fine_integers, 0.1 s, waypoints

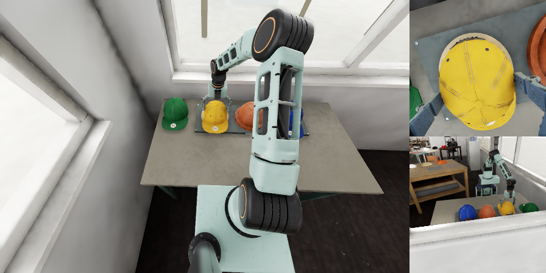R 587 91 98, 0 -1 -100, 0 -100 1, 133. Base. Camera -11 138 730, 53 2 -85, 4 -100 0
58713,9069,9834,31356,2,-43,13325,0,0,0

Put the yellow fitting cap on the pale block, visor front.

58713,9069,9834,31347,-90,-43,13706,22,5,0
